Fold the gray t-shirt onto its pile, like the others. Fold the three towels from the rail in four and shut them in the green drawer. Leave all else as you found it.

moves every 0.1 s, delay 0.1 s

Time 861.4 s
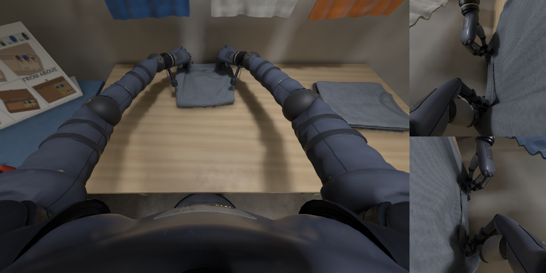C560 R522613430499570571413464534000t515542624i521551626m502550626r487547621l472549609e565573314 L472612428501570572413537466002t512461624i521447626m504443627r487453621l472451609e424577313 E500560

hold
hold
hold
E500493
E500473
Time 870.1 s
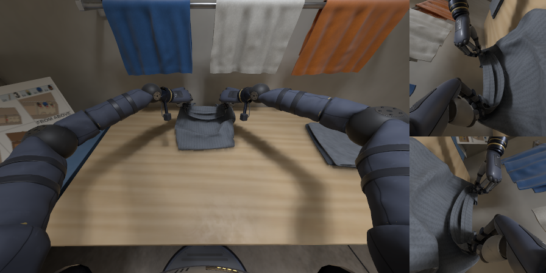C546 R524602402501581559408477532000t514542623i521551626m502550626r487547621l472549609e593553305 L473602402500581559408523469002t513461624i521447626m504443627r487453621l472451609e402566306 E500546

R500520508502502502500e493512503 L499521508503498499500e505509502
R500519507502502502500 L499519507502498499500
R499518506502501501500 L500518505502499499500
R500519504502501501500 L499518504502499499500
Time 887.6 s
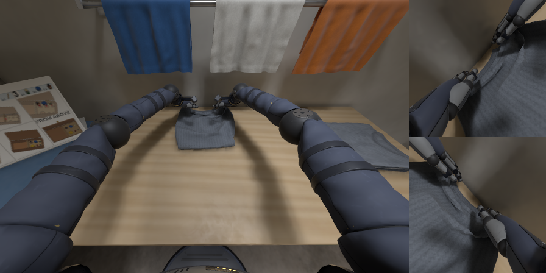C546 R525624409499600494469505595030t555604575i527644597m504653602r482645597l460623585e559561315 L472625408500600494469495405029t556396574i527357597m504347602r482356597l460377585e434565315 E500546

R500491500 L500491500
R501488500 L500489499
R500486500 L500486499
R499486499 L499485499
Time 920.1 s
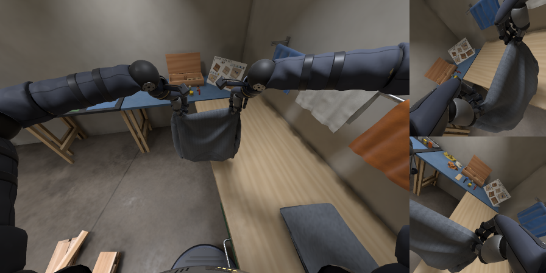C546 R528584365500600504491496599002t520543622i522562625m504558625r488554621l472556610e596518294 L474584360502600504458504409002t515459624i524444626m504441625r487446623l473447610e391542299 E500546

hold
hold
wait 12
B502500505
B507500518
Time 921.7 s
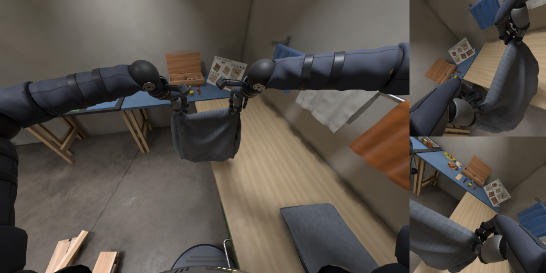C546 R528584365500600504491496599002t520543622i522562625m504558625r488554621l472556610e596518294 L474584360502600504458504409002t515459624i524444626m504441625r487446623l473447610e391542299 E500546

B515500536
R497501502 L497501502 B521501551
R495502504 L495502504 B525501560
B526501561
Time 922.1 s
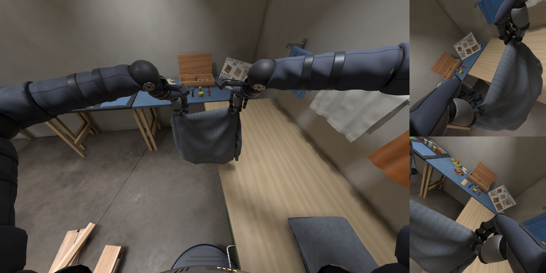C546 R528583366499600505491495599002t520543622i522562625m504558625r488554621l472556610e595519295 L474583360501600504458504409002t515459624i524444626m504441625r487446623l473447610e390542300 E500546

B524501556
B519501545
B512500528
Rl500499500 L503498496
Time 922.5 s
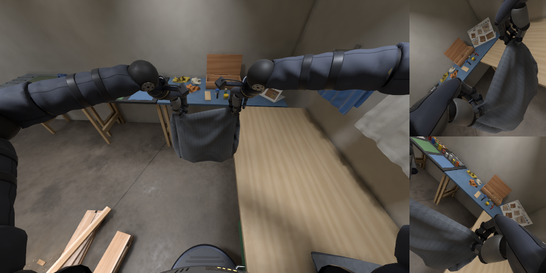C546 R527584365500600504491496600002t520543622i522562625m504558625r488554621l472556610e596518293 L474584360502600503458504409002t515459624i524444626m504441625r487446623l473447610e392542298 E500546

R504498497 L504498497 B500500497
B499500488
B500500481
B500500475
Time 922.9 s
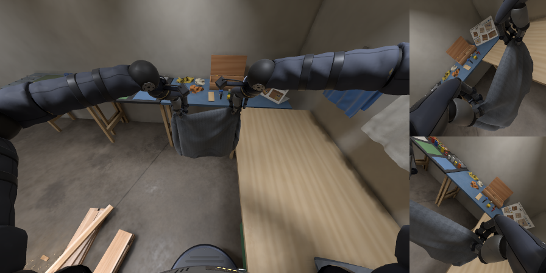C546 R528584365500600504491496599001t520543622i522562625m504558625r488554621l472555610e596519294 L474583360502600504458504409002t515459624i524444626m504441625r487446623l473447610e391542299 E500546

R501500501i498482493 L500501501 B500500469
R501500500 L501500500 B500500463
L502499499 B500500457
B500500452
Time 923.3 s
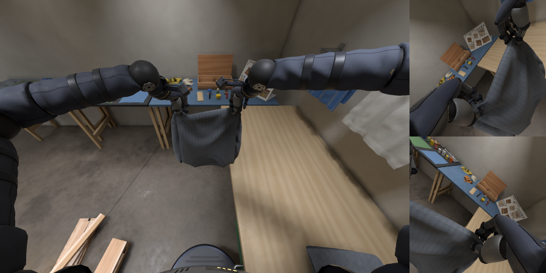C546 R528584365500600504491496599001t520543622i522562625m504558625r488554621l472555610e597519294 L474584360502600504458504409002t515459624i524444626m504441625r487446623l473447610e392542299 E500546

R502499499 B500500447
L501500500 B500500442
B500500437
B500500433
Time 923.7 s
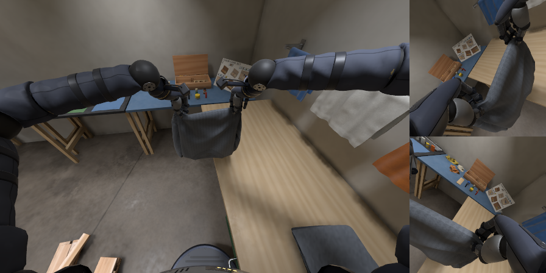C546 R528584365500600504491496599002t520543622i521562625m504558625r488554621l472555610e597519294 L475584360502600504458504409002t515459624i524444626m504441625r487446623l473447610e392542299 E500546

L501499499 B500500429
B500500425
R501500499 B500500422
R501500499 B500500420
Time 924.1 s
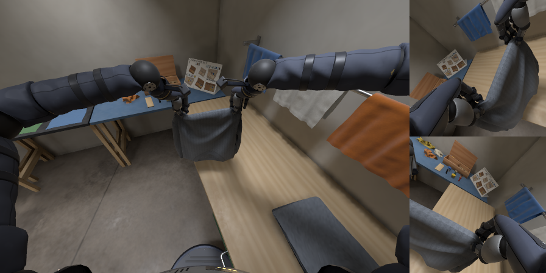C546 R528584365500600504491496599002t519543622i521562625m504558625r488554621l472555610e597519294 L475584360502600504458504409002t516459624i524443626m504441625r487446622l473447610e392542299 E500546

B500500418
B500500417
B500500416
B500500415
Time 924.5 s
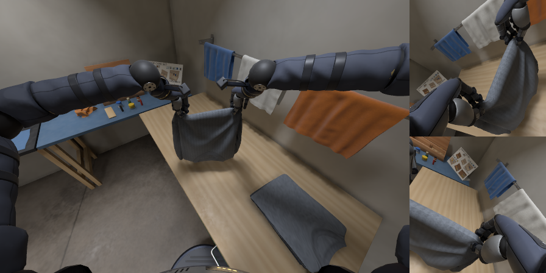C546 R528584365500600504491496599002t519543622i522562625m504558625r488554621l472555610e597519294 L475584360502600504458504409002t516459624i524443626m504441625r488446622l473447610e392542299 E500546

B500500415
B500500416
B500500417
R500499499 B500500419
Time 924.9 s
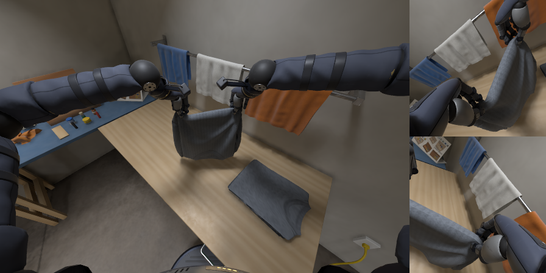C546 R528584365499600504491496599002t519543622i522562625m504558625r488554621l472555610e597519294 L475584360502600504458504409002t516459624i524443626m504441625r488446622l473447610e392542299 E500546

B499500422
B499500424
B500500427
B501500431
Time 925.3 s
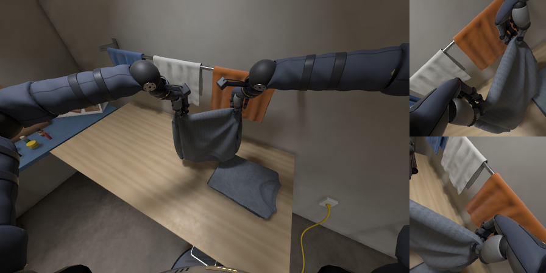C546 R528584365499600504491496599002t518543622i522562625m504558625r488554621l472555610e597519294 L475584360502600504458504409002t517459624i525443626m504441625r488447622l473447610e392542299 E500546

B500500436
B500500440
R499499499 B500500444
B500500450
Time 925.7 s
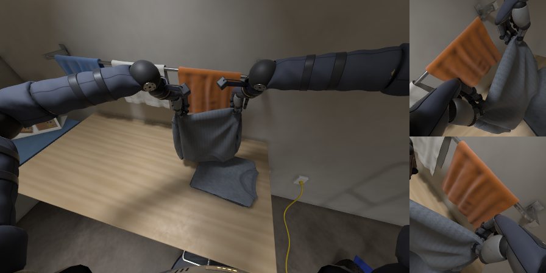C546 R528584365499600504491496599002t518543622i522562625m504559625r488554621l472555610e597519293 L475584360502600504458504409002t517459624i525443626m504441625r488447622l473447610e392541299 E500546

R499499499 B500500456
B500500461
L498500500 B500500467
R499500500 B500500474
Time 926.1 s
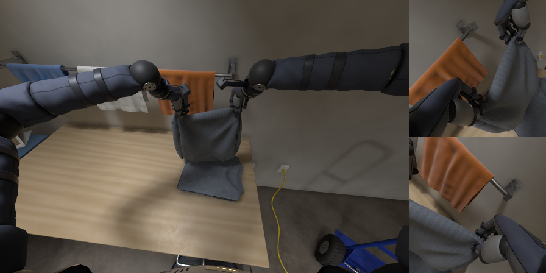C546 R528584365499600504491496599002t517543622i522562625m504559625r488554621l472555610e596519294 L475584360502600504458504409001t517459624i525443626m504441625r488447622l473447610e391542299 E500546

B500500481
R498499500 B500500487
L498499499 B500500493
hold
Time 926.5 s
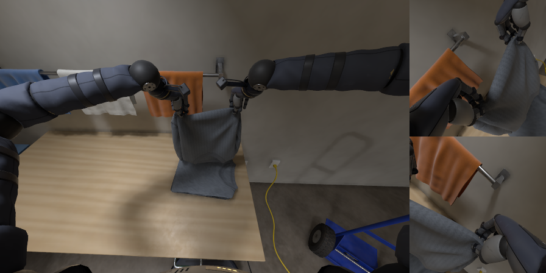C546 R528584365499600504491496599002t517543622i522562625m504559625r488554621l472555610e596519294 L474584360502600504458504409001t517459624i525443626m504441625r488447622l473447610e391542299 E500546

hold
hold
hold
hold
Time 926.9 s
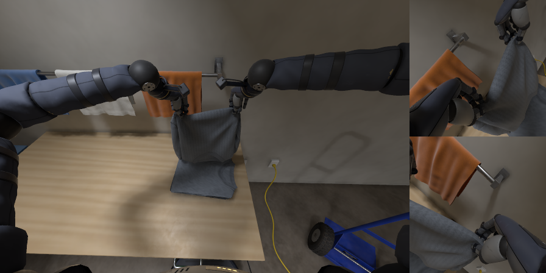C546 R528584365500600504491496599002t517543622i522562625m504559625r488554621l472555610e596519294 L474584360502600504458504409001t517459624i525443626m504442625r488447622l473447610e391542299 E500546

hold
hold
R502500501500498500500 L502500496500498500500
R504500503500495500500 L505500493499495499500
R506500504499493500500 L508500491499494499500
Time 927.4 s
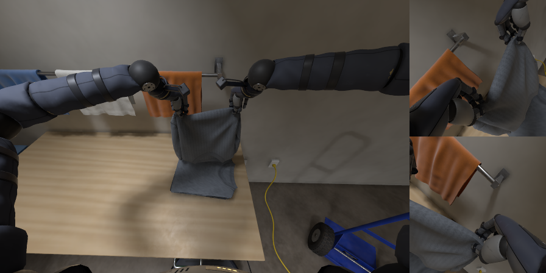C546 R528584365500600504489496599002t517543622i522562625m504559625r488554621l472555610e597519294 L475584360502600504459504409001t517459624i525443626m504442625r488447622l473447610e392542299 E500546

R506499505499493500500 L509499490499494499500
R506499505500493500500 L510500489499494499500
R506500505500493500500 L509500489499493498500
R506500505499492500500 L509500489499492498500
